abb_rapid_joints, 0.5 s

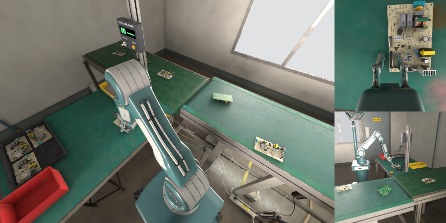R joints -1 38 125 151 16 16, 520 33 770, 52 14 -84, 26 -97 0, 25. Base. Camera 0 105 1478, 48 -42 -77, -65 -76 0
MoveAbsJ [-0.6,38.2,124.7,151.3,16.4,15.5], vmax, fine, tool0;
g_MoveTo 25.5;
Set_base [0.0,0.0,0.0];

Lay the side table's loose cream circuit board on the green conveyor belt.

MoveAbsJ [-0.8,38.3,124.7,151.7,16.4,15.3], vmax, fine, tool0;
g_MoveTo 0.0;
